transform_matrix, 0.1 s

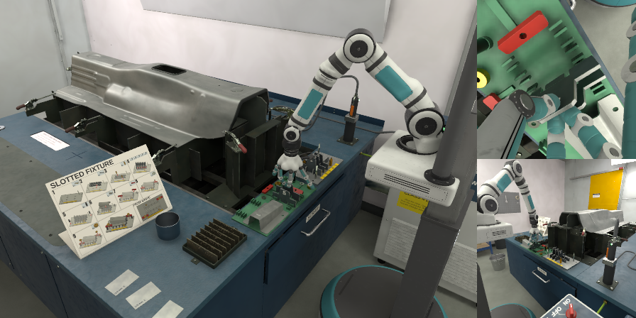R 492 173 98, 0 0 -100, -1 100 0, 2, tips 0 -8 146, 100 -33 140, 6 7 147, -6 7 148, -91 -30 144. Base. Camera -166 1357 996, 54 -68 -50, -78 -62 0
matrix: -1.000 -0.013 0.002 0.492 -0.013 1.000 -0.001 0.173 -0.002 -0.001 -1.000 0.098; gripper: 0.002; thumb: 0.000 -0.008 0.146; index: 0.100 -0.033 0.140; middle: 0.006 0.007 0.147; ring: -0.006 0.007 0.148; little: -0.091 -0.030 0.144
base: 0.000 0.000 0.000

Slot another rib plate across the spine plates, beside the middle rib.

matrix: -1.000 -0.013 0.002 0.492 -0.013 1.000 -0.001 0.167 -0.002 -0.001 -1.000 0.131; gripper: 0.001; thumb: 0.000 0.008 0.135; index: 0.100 -0.032 0.140; middle: -0.005 -0.007 0.136; ring: 0.005 -0.007 0.136; little: -0.089 -0.028 0.145
